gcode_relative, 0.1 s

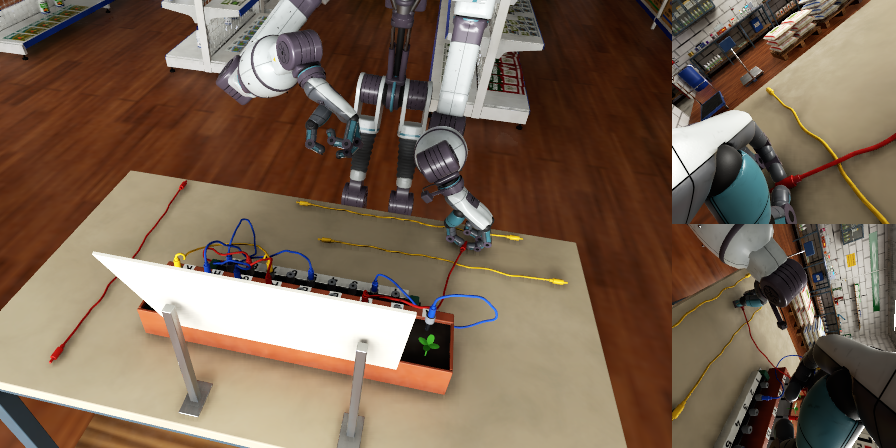R 687 -83 251, 64 -5 -77, 8 100 0, 13, tips 24 35 133, 26 81 135, 9 54 93. L 632 279 -2, 0 0 -100, -16 -99 0, 0, tips 24 -45 131, 27 -71 134, 9 -55 80. Base. Camera 1589 101 861, -74 -13 -66, -21 98 4

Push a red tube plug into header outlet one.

G4 P0
